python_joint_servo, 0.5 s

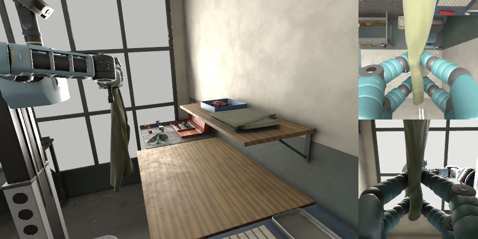R joints 66 97 -74 127 -12 58 -3, 345 -167 560, 0 98 -21, -100 0 0, 0, tips 20 -8 132, 19 8 133, -19 1 130, -19 -13 130. L joints 61 95 -59 128 -27 60 16, 347 164 560, -1 -90 -43, 100 -1 0, 0, tips 19 5 132, 19 -8 132, -19 -8 133, -19 8 133. Torso joints 895. Base. Camera 402 -990 589, 24 94 -25, 96 -27 -8
right.servo_j([1.152, 1.689, -1.300, 2.213, -0.208, 1.020, -0.048])
right.gripper.move(0.000)
right.move_thumb(0.020, -0.008, 0.132)
right.move_index(0.019, 0.008, 0.133)
right.move_middle(-0.019, 0.001, 0.130)
right.move_ring(-0.019, -0.013, 0.130)
left.servo_j([1.062, 1.650, -1.033, 2.240, -0.474, 1.045, 0.281])
left.gripper.move(0.000)
left.move_thumb(0.019, 0.005, 0.132)
left.move_index(0.019, -0.008, 0.132)
left.move_middle(-0.019, -0.008, 0.133)
left.move_ring(-0.019, 0.008, 0.133)
torso.move(0.895)
base.move(0.000, 0.000, 0.000)

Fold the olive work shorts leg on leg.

right.servo_j([1.152, 1.690, -1.300, 2.214, -0.208, 1.020, -0.048])
right.move_thumb(0.019, 0.016, 0.118)
right.move_index(0.019, -0.028, 0.108)
right.move_middle(-0.019, -0.028, 0.109)
right.move_ring(-0.019, 0.018, 0.112)
left.servo_j([1.062, 1.651, -1.033, 2.240, -0.474, 1.046, 0.282])
left.move_thumb(0.018, -0.020, 0.117)
left.move_index(0.019, 0.027, 0.108)
left.move_middle(-0.019, 0.029, 0.107)
left.move_ring(-0.019, -0.028, 0.107)
